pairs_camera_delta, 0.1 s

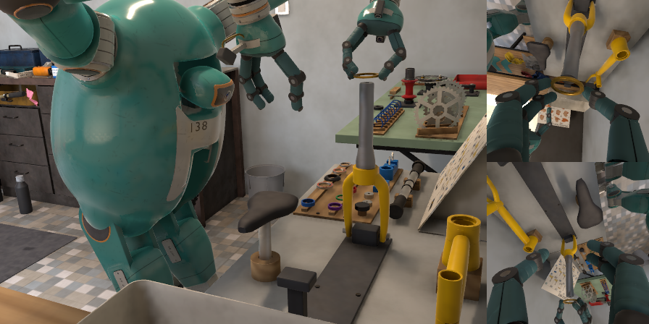R 60 -105 862, 31 81 50, -66 -19 72, 58, tips 0 -38 146, 12 37 147, -12 37 147. L 245 -179 1004, -27 94 -21, 91 18 -37, 41, tips 0 30 145, 12 -32 147, -12 -24 146. Base. Camera 522, -6 -95 -30

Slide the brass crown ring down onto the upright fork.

R: position x=+0 y=+0 z=+0 grip=+1 thumb thumb_x=+0 thumb_y=+0 thumb_z=+0 index index_x=+0 index_y=+0 index_z=+0 middle middle_x=+0 middle_y=+0 middle_z=+0 | L: position x=+1 y=+10 z=+3 grip=-15 thumb thumb_x=+0 thumb_y=-6 thumb_z=-1 index index_x=+0 index_y=+9 index_z=-2 middle middle_x=+0 middle_y=-1 middle_z=+0 | base forward=+0 left=+0 turn_left=+0.0
